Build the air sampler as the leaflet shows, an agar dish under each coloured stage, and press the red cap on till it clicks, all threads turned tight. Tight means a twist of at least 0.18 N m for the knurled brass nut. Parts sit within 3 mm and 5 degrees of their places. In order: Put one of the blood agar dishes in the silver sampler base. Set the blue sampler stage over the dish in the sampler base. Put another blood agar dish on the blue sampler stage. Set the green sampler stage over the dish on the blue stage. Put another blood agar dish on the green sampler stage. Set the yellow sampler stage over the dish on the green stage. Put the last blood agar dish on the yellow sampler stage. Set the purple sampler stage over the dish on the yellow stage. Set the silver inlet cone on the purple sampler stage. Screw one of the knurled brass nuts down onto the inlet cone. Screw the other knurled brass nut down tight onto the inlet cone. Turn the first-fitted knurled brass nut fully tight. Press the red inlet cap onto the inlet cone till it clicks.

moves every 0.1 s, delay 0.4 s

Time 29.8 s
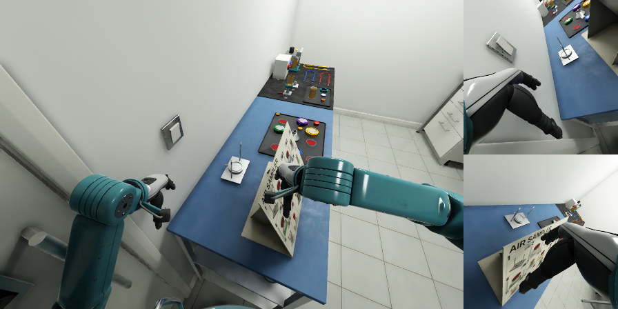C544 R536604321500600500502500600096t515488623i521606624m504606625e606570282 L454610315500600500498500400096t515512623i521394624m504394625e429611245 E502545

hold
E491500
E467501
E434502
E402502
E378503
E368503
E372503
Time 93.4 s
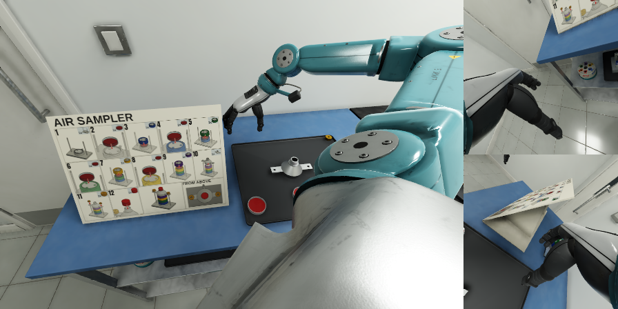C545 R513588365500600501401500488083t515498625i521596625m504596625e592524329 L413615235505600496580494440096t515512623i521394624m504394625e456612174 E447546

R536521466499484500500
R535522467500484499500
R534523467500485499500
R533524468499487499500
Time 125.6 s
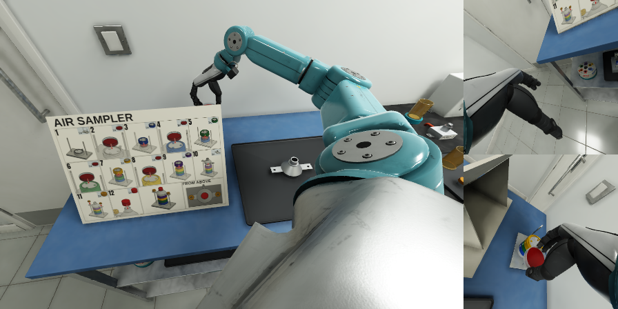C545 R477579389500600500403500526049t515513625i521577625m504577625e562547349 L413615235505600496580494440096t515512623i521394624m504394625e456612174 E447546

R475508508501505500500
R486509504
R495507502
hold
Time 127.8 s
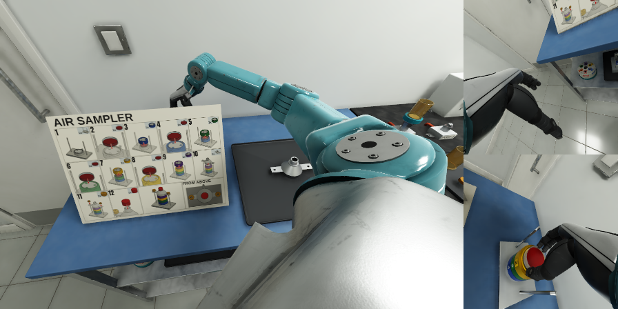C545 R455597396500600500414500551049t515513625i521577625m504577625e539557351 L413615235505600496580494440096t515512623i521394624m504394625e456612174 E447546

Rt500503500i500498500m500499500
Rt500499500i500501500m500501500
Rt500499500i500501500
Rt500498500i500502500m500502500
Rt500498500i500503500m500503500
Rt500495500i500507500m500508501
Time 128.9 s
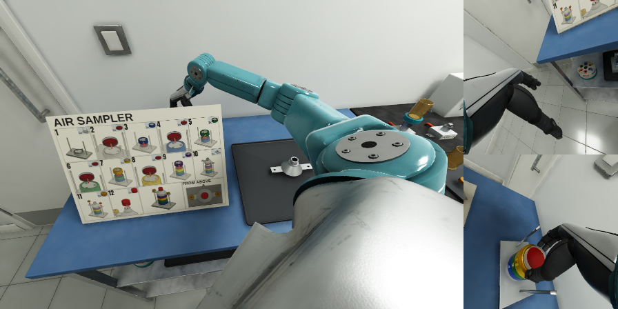C545 R455597396501600500414501551061t515507625i521584625m504583625e539557351 L413615235505600496580494440096t515512623i521394624m504394625e456612174 E447546

R500498500
R500490500
R501480500
R508473498
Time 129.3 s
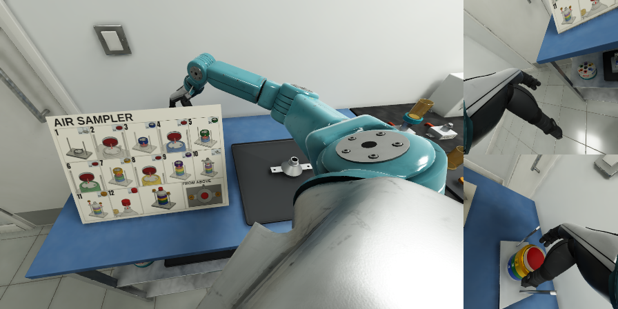C545 R455597396501600500414501551086t515496625i521597625m504597625e539557351 L413615235505600496580494440096t515512623i521394624m504394625e456612174 E447546

R517471494500499500500
R532476490500496500500e535485500
R545484486500493500500
R552491484500489500500
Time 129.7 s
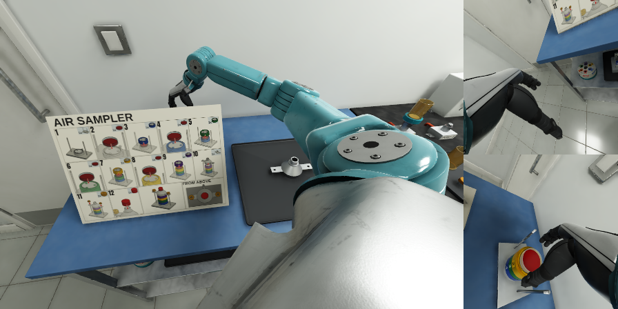C545 R455591396501600500414501551086t515496625i521597626m504597625e539556351 L413615235505600496580494440096t515512623i521394624m504394625e456612174 E447546

R554496483499486500500
R554500483499485500500
R555502484499484500500
R555502484499484500500
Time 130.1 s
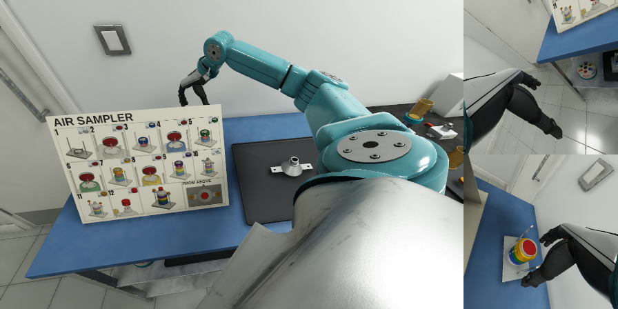C545 R471582391501600501410500545086t515496625i521597626m504597625e553550351 L413615235505600496580494440096t515512623i521394624m504394625e456612174 E447546

R554503483499484500500
R554505483499485500500
R555506484500485500500e526476473
R555507484500484500500
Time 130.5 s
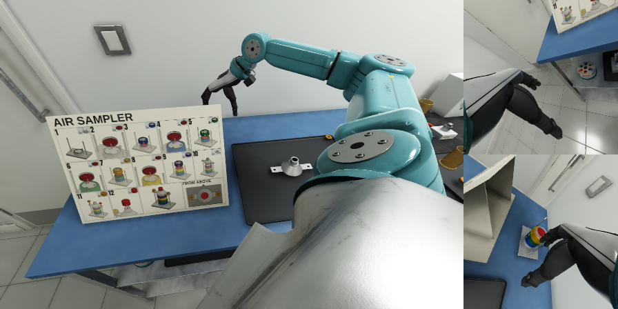C545 R494582384500600501403500523086t515496625i521597626m504597625e575539344 L413615235505600496580494440096t515512623i521394624m504394625e456612174 E447546

R554508484499484500500
R554509484499485499500
R554510484499485499500
R553511484499484499500
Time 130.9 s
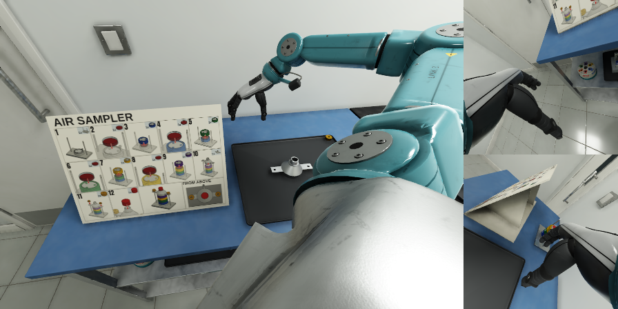C545 R517584377500600501400500501086t515496625i521597626m504597625e590524332 L413615235505600496580494440096t515512623i521394624m504394625e456612175 E447546

R553513484500484500500
R553515484500485500500
R552515484499485499500
R552516485499484499500
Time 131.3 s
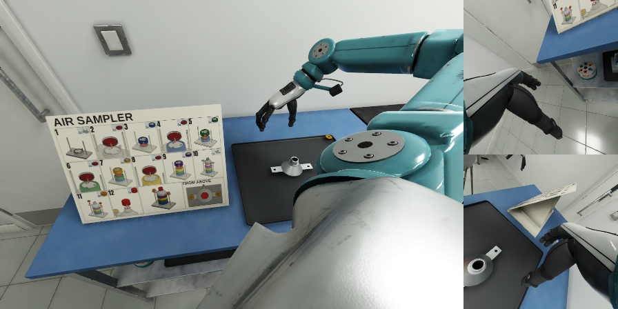C545 R540588370500600500402500478086t515496625i521597626m504597625e597521322 L413615235505600496580494440096t515512623i521394624m504394625e456612175 E447546

R551518485500484499500
R551519485500485499500
R551519484500485499500
R550520485500486499500
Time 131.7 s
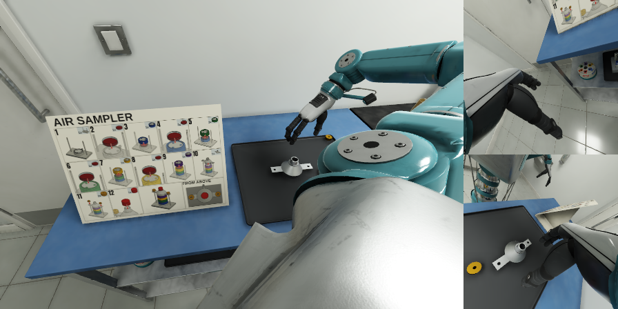C545 R562594363499600500410499457086t515496625i521597626m504597625e602521315 L413615235505600496580494440096t515512623i521394624m504394625e456612175 E447546

R548520485500488499500
R539520488500492499500e500506503
R529519491500496499500
R517516495
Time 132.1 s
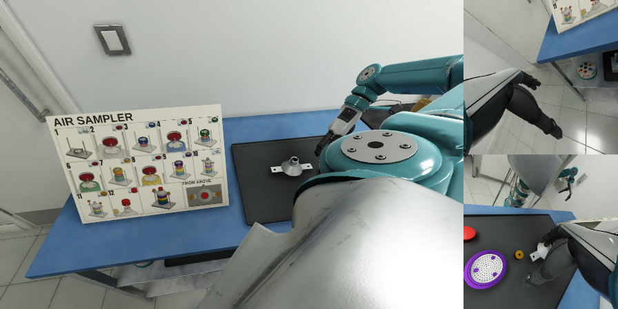C545 R584602357499600500422500438086t515496625i521597626m504597625e604523313 L413615235505600496580494440096t515512623i521394624m504394625e456612175 E447546

R507511498
R502505500
hold
hold
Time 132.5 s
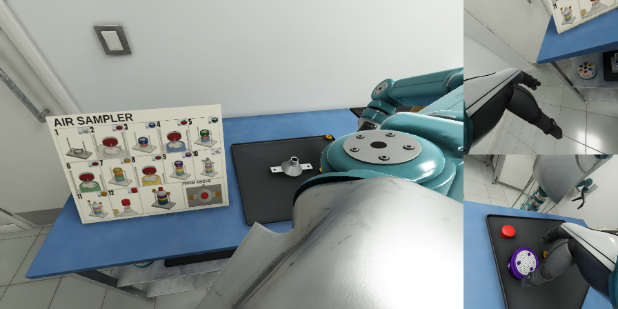C545 R600610352500600500428500430086t515496625i521597626m504597625e604527313 L413615235505600496580494440096t515512623i521394624m504394625e456612174 E447546

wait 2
R500505500
R500510500
R500512501
R500511500
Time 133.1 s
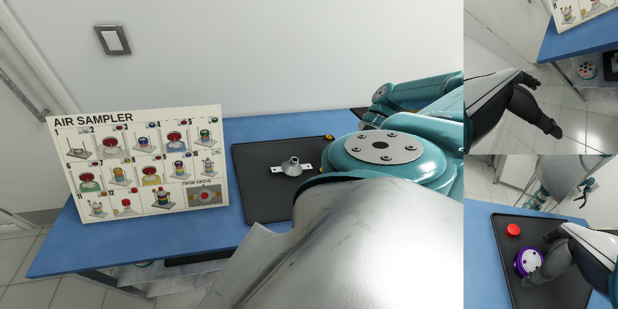C545 R601612352500600500428500430086t515496625i521597626m504597625e604528314 L413615235505600496580494440096t515512623i521394624m504394625e456612174 E447546

R500510500e501510500
R500508500e502510498
hold
hold
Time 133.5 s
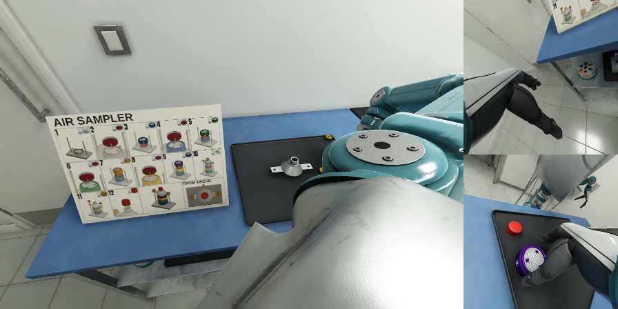C545 R601616352500600500428500430086t515496625i521597626m504597625e604530315 L413615235505600496580494440096t515512623i521394624m504394625e456612174 E447546

hold
Rt500502500i500498500m500497500
Rt500504500i500496500m500495500
Ri500496500m500495500
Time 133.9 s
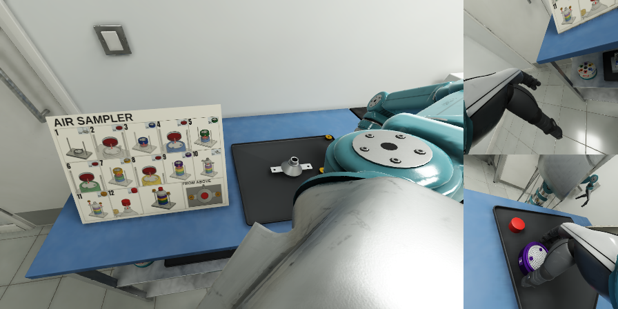C545 R601619352500600500428500430086t515496625i521597626m504597625e604533315 L413615235505600496580494440096t515512623i521394624m504394625e456612174 E447546

Rt500503500i500496500m500495500
Rt500504500i500496500m500495500
Ri500496500m500495500
Rt500499500i500496500m500495500
Ri500496500m500499500
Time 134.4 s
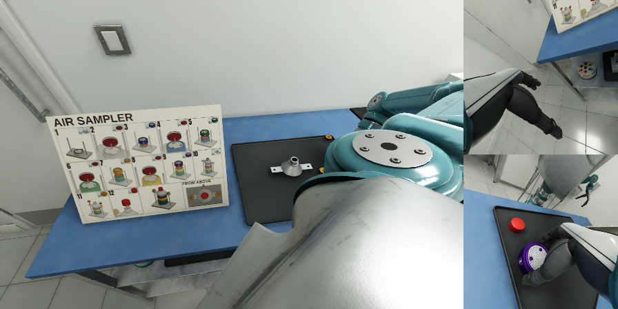C545 R601619352500600500428500430079t515500625i521594626m504593625e604533315 L413615235505600496580494440096t515512623i521394624m504394625e456612174 E447546

Ri500496500
Rt500499500i500496500m500501500
Rt500502500i500499500m500499500
Rt500509501i500496500m500497500
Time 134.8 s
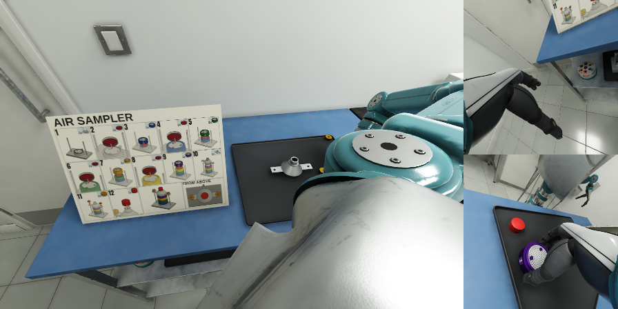C545 R601619352500600500428500430072t515501625i521588626m504587625e604533315 L413615235505600496580494440096t515512623i521394624m504394625e456612174 E447546

Rt500515501i500492500m500494500
Rt500515500i500490499m500495499
R500499500t500514500i500489499m500494499
R499491500t501515500
R496480501
R484471504500502500500i499491500
R472467509500504500500
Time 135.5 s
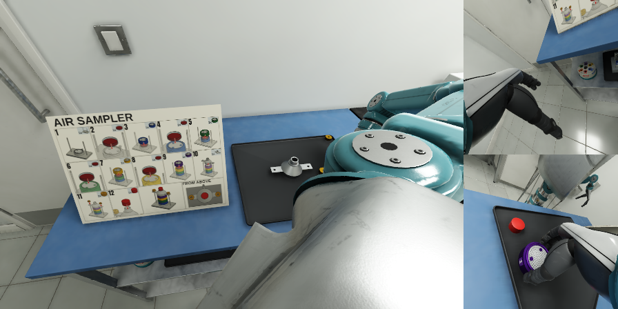C545 R601619352500600500428500430068t515503625i521585625m504586625e604533315 L413615235505600496580494440096t515512623i521394624m504394625e456612174 E447546

R462469512500507501500
R456474514500511501500
R452478515500514501500
R451480515500515500500
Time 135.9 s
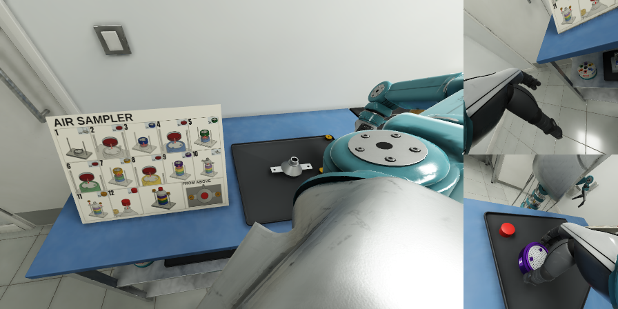C545 R596610353501600500427501432068t515503625i521585625m504585625e605529313 L413615235505600496580494440096t515512623i521394624m504394625e456612174 E447546

R451481515500515500500
R450482515500515501500
R450483515500515501500
R450484515500515501500
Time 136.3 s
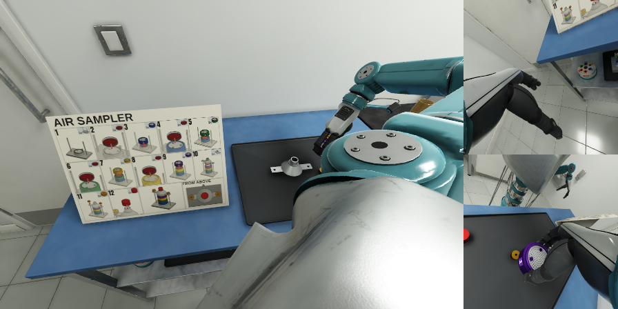C545 R577599359500600500417501445068t515503625i521585625m504585625e605525312 L413615235505600496580494440096t515512623i521394624m504394625e456612174 E447546

R450485515500515501500
R450485516500515501500
R449486516500515500500
R449487516500515500500
